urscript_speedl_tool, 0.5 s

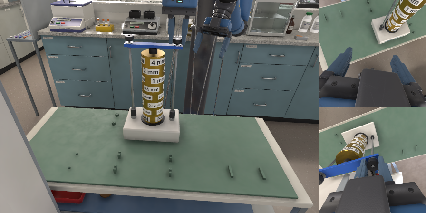R 59 175 637, 0 100 0, 98 0 -17, 28. L 192 255 765, -31 82 -48, -84 0 54, 94. Base. Camera 547, 1 56 83, 100 -2 0

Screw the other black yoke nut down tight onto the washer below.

speedl(in_tool([0.000, 0.000, 0.000, -0.01, 0.00, 2.22]), a=5) # right
rq_move(255) # right
speedl(in_tool([0.000, 0.000, 0.000, 0.00, 0.00, 0.00]), a=5) # left
rq_move(0) # left
set_base([0.000, 0.000, 0.000])
